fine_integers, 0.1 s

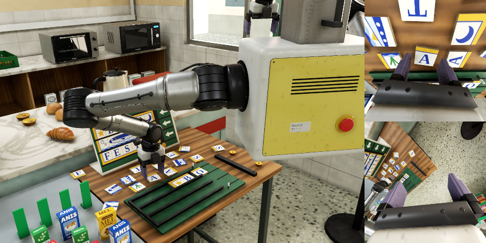R 507 -60 544, 21 0 -98, 0 -100 0, 94. L 356 394 36, 0 0 -100, 39 -92 0, 61. Base. Camera -724 388 697, 92 -10 -39, -12 -99 -2
50715,-5977,54393,-31243,-17,-3239,9400,35611,39410,3635,30776,6232,-64,6056,0,0,0

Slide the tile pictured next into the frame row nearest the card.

50710,-5971,54398,-31245,-18,-3240,9400,35611,39410,2935,30775,6235,-66,6056,0,-13,2
